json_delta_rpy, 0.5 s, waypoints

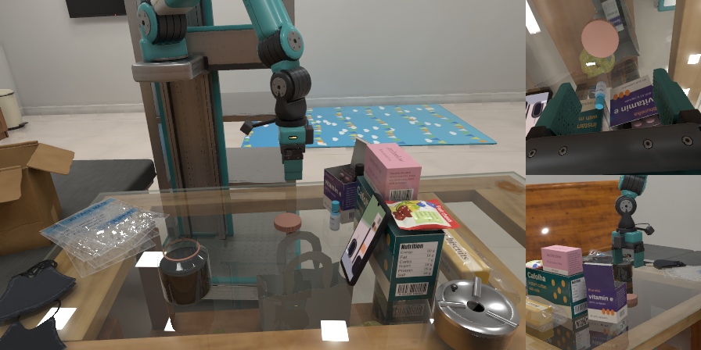R 519 251 146, -1 0 -100, -100 -8 1, 82. Camera 1289 256 477, -91 -9 -41, -7 100 -5

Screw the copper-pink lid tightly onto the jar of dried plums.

{"arm": {"position": {"x": 21.1, "y": -11.3, "z": -92.4}, "rotation": {"roll": 0.1, "pitch": -0.3, "yaw": 10.1}}}
